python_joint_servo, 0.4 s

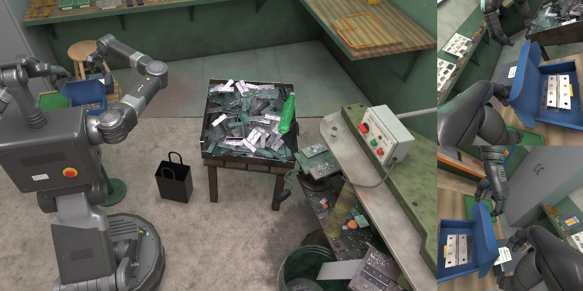R joints 93 37 -81 83 90 -58 -5, 593 -111 1017, 6 3 -100, 65 76 6, 52, tips 15 13 124, 23 80 125, 6 81 125, -10 40 66, -22 39 59. L joints 69 23 -48 78 64 -76 -12, 599 78 961, 4 1 -100, -62 79 -1, 52, tips 15 -13 124, 24 -80 125, 7 -80 125, -10 -40 66, -22 -39 59. Torso joints 280. Base. Camera -900 -457 2017, 66 -11 -74, -19 -98 -2
right.servo_j([1.625, 0.647, -1.422, 1.445, 1.576, -1.011, -0.080])
right.gripper.move(0.052)
right.move_thumb(0.015, 0.013, 0.124)
right.move_index(0.023, 0.080, 0.125)
right.move_middle(0.006, 0.081, 0.125)
right.move_ring(-0.010, 0.040, 0.066)
right.move_little(-0.022, 0.039, 0.059)
left.servo_j([1.196, 0.393, -0.833, 1.360, 1.125, -1.332, -0.210])
left.gripper.move(0.052)
left.move_thumb(0.015, -0.013, 0.124)
left.move_index(0.024, -0.080, 0.125)
left.move_middle(0.007, -0.080, 0.125)
left.move_ring(-0.010, -0.040, 0.066)
left.move_little(-0.022, -0.039, 0.059)
torso.move(0.280)
base.move(0.000, 0.000, 0.000)

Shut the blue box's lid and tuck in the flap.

right.servo_j([1.540, 0.611, -1.434, 1.376, 1.572, -0.982, -0.176])
right.move_ring(-0.010, 0.040, 0.065)
left.servo_j([1.196, 0.394, -0.832, 1.362, 1.125, -1.333, -0.210])
left.move_thumb(0.015, -0.014, 0.124)
left.move_middle(0.006, -0.080, 0.125)
left.move_ring(-0.010, -0.040, 0.065)
left.move_little(-0.021, -0.039, 0.059)
